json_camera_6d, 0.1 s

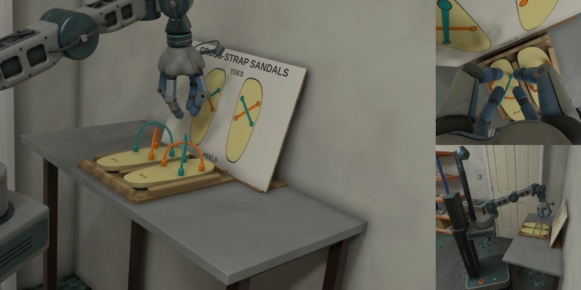R -82 -90 1370, 4 91 42, -45 39 -80, 32, tips 0 -26 157, 25 0 157, 0 25 158, -25 0 158. Base. Camera 490, 10 -95 -30
{"arm": {"position": [-0.082, -0.090, 1.370], "rotation": [0.891, 0.156, -0.426, -0.452, 0.391, -0.802], "gripper": 0.032, "thumb": [0.000, -0.026, 0.157], "index": [0.025, 0.000, 0.157], "middle": [0.000, 0.025, 0.158], "ring": [-0.025, 0.000, 0.158]}, "base": [0.000, 0.000, 0.000]}

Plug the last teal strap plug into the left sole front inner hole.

{"arm": {"position": [-0.084, -0.091, 1.366], "rotation": [0.897, 0.145, -0.418, -0.439, 0.403, -0.803], "gripper": 0.035, "thumb": [0.000, -0.030, 0.157], "index": [0.029, 0.000, 0.157], "middle": [0.000, 0.030, 0.158], "ring": [-0.030, 0.000, 0.158]}, "base": [0.000, 0.000, 0.000]}
